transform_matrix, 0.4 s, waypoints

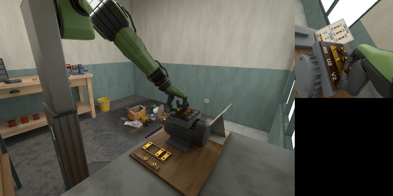R 261 -550 189, -10 -18 -98, 68 -73 6, 2, tips 17 35 105, 18 59 108, 7 43 68, -10 40 60. Base. Camera -271 -861 469, 68 66 -32, 70 -72 -1
matrix: 0.722 0.684 -0.101 0.261 0.663 -0.726 -0.181 -0.550 -0.197 0.063 -0.978 0.189; gripper: 0.002; thumb: 0.017 0.035 0.105; index: 0.018 0.059 0.108; middle: 0.007 0.043 0.068; ring: -0.010 0.040 0.060
base: 0.000 0.000 0.000

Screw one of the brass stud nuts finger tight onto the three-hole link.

matrix: 0.993 0.115 0.024 0.262 0.117 -0.985 -0.126 -0.548 0.010 0.128 -0.992 0.188; gripper: 0.000; thumb: 0.018 0.038 0.104; index: 0.019 0.052 0.105; middle: 0.007 0.044 0.064; ring: -0.010 0.042 0.057
